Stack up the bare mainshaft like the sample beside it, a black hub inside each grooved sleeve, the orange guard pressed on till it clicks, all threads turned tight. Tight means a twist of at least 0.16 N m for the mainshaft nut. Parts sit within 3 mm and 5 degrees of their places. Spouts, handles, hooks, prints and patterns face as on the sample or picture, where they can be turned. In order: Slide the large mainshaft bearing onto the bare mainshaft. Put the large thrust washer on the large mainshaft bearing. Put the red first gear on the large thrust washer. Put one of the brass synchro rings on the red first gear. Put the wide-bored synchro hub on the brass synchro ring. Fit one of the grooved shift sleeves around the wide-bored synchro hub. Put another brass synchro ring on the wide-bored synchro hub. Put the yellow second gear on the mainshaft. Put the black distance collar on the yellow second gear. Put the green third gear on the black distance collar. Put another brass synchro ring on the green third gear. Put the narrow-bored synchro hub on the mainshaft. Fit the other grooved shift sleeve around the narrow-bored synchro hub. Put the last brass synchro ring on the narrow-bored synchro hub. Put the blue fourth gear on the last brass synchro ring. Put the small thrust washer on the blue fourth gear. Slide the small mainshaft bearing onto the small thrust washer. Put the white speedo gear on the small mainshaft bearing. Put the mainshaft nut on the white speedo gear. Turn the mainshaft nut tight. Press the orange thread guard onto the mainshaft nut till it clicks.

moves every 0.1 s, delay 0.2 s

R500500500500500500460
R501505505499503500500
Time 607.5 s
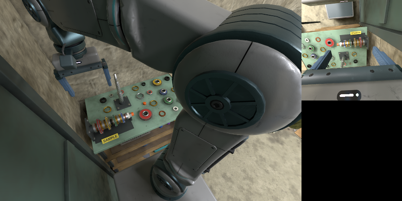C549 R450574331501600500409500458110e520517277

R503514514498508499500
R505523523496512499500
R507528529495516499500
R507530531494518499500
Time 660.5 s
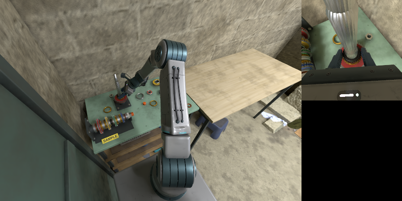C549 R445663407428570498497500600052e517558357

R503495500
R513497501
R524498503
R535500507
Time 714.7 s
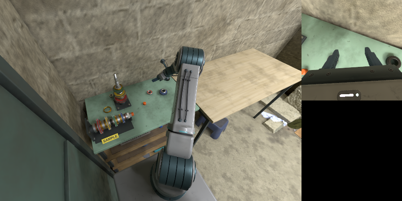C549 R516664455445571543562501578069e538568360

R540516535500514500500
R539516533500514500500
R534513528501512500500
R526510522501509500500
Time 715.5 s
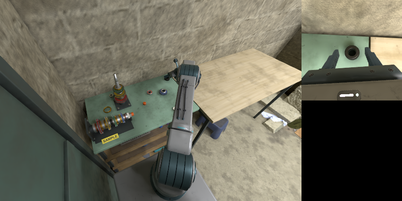C549 R540674475459571557582501557069e542589368

R497509504501500499493
R494518508
R494522508501500500500
R497519505
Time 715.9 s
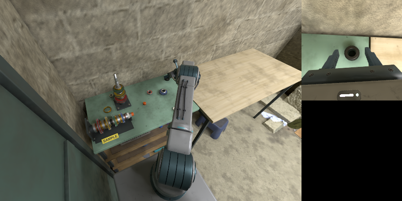C549 R539678477460571558582500557062e542593369

R499511502
hold
hold
hold
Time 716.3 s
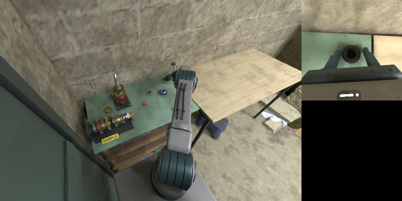C549 R538683478460571558582499557062e542598370

hold
R500500500500500500460
R500500499500500500460
R500500499500500500460
R500500500500500500490
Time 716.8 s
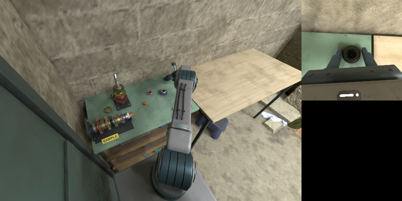C549 R538683478460571559582499557049e542598370

R499498499500500500490
R495488497500498500490
R490475492500496500500
R480467484500493500500
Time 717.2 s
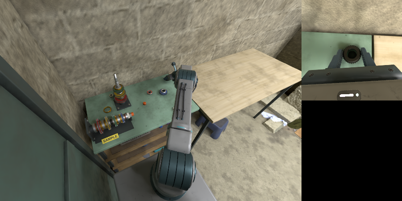C549 R537682478459571558582499558049e541596369

R470466477500491500500
R465468473500490500500
R463470472500489500500
R464471472500488500500
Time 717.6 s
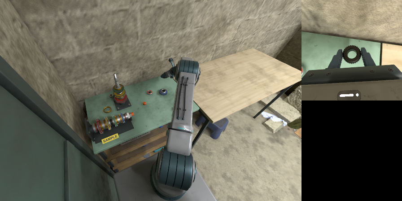C549 R526668469453571553574499567049e539578365

R463472471499488500500
R463472471499489500500
R463471471500489500500
R464471472500489500500
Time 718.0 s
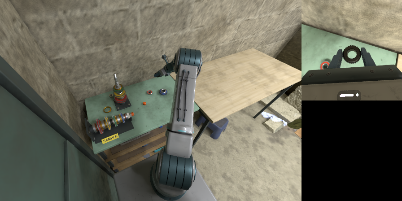C549 R510656457445571544562499578049e534564359

R464471472500489500500
R463472472500489500500
R464472471499489500500
R464471471499489500500
